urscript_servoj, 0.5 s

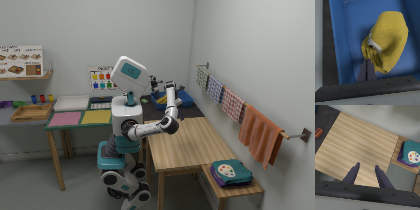R joints 125 39 -77 108 -69 103 -121, 403 -132 285, 33 9 -94, 26 -97 0, 59. L joints 114 83 -115 52 102 -75 -30, 430 723 30, 31 1 -95, 5 -100 0, 3. Torso joints 210. Base. Camera -12 -1416 1024, 17 88 -44, 98 -18 2
servoj([2.1777, 0.6818, -1.3367, 1.8762, -1.2066, 1.7963, -2.1062]) # right
rq_move(137) # right
servoj([1.9976, 1.4515, -2.0076, 0.9141, 1.7778, -1.3158, -0.5211]) # left
rq_move(250) # left
set_torso([0.210])
set_base([0.000, 0.000, 0.0000])

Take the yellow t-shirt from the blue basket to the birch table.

servoj([2.1033, 1.4441, -1.9128, 0.9446, 1.6487, -1.4535, -0.4145]) # left
rq_move(244) # left
